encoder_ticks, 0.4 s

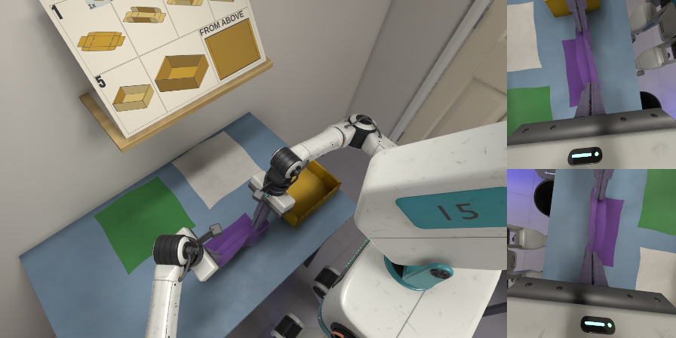R joints 81 19 -73 104 -95 86 -1, 408 49 109, 3 34 -94, 99 -10 -1, 2. L joints 77 59 -67 109 -78 89 -46, 422 203 110, -3 -34 -94, -99 10 0, 2. Torso joints 292. Base. Camera 183 332 969, 36 -41 -84, -73 -69 2
2967,2262,1217,3230,973,3024,2037,2,2930,2720,1280,3293,1161,3063,1528,2,292,0,0,2048

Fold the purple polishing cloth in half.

2955,2266,1208,3254,960,3016,2056,1,2914,2738,1278,3318,1155,3048,1531,0,292,0,0,2048
